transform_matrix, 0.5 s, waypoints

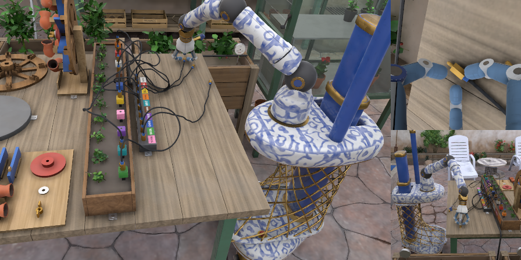R 360 -563 20, -10 -44 -89, 19 87 -45, 26, tips 0 -21 133, 18 11 133, -18 11 133. Base. Camera 698 934 805, -22 -75 -63, -97 21 9
matrix: -0.977 0.190 -0.097 0.360 0.213 0.874 -0.436 -0.563 0.002 -0.447 -0.895 0.020; gripper: 0.026; thumb: 0.000 -0.021 0.133; index: 0.018 0.011 0.133; middle: -0.018 0.011 0.133
base: 0.000 0.000 0.000

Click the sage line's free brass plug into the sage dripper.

matrix: -0.998 0.058 -0.033 0.383 0.066 0.842 -0.536 -0.560 -0.003 -0.537 -0.844 0.019; index: 0.019 0.011 0.133; middle: -0.019 0.011 0.133
